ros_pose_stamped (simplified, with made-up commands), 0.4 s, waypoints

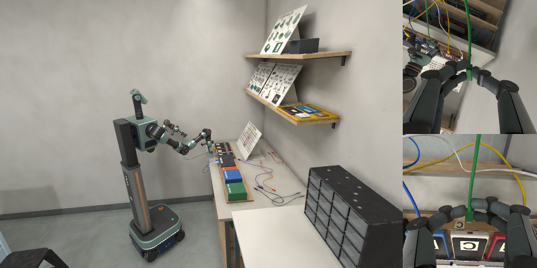R 631 -236 855, 9 -9 -99, 55 84 -3, 5, tips 0 -13 129, 12 8 130, -12 11 130. L 559 96 994, 53 -55 -64, 48 82 -31, 3, tips 0 10 145, 12 -10 146, -12 -10 147. Base. Camera -652 -1667 1800, 59 72 -35, 75 -65 -8
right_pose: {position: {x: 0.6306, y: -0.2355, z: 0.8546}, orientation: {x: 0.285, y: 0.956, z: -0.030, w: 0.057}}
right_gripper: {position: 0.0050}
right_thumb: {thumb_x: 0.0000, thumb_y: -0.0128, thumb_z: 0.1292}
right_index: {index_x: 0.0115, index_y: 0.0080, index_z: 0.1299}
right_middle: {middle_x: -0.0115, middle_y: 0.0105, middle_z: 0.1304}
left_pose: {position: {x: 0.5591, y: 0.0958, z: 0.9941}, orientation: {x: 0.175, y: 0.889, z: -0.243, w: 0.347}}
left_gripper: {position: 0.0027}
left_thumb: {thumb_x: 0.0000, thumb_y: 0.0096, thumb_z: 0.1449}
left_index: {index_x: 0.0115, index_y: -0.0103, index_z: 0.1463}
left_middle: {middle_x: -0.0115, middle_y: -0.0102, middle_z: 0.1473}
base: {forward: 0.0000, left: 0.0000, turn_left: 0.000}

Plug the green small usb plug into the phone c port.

right_pose: {position: {x: 0.6309, y: -0.2366, z: 0.8554}, orientation: {x: 0.286, y: 0.956, z: -0.030, w: 0.057}}
right_gripper: {position: 0.0000}
right_thumb: {thumb_x: 0.0000, thumb_y: -0.0019, thumb_z: 0.1227}
right_index: {index_x: 0.0115, index_y: -0.0001, index_z: 0.1256}
right_middle: {middle_x: -0.0115, middle_y: 0.0008, middle_z: 0.1256}
left_pose: {position: {x: 0.5605, y: 0.0939, z: 0.9951}, orientation: {x: 0.175, y: 0.889, z: -0.244, w: 0.347}}
left_gripper: {position: 0.0000}
left_thumb: {thumb_x: 0.0000, thumb_y: -0.0029, thumb_z: 0.1388}
left_index: {index_x: 0.0115, index_y: -0.0001, index_z: 0.1423}
left_middle: {middle_x: -0.0115, middle_y: 0.0019, middle_z: 0.1422}
base: {forward: 0.0003, left: -0.0001, turn_left: -0.001}
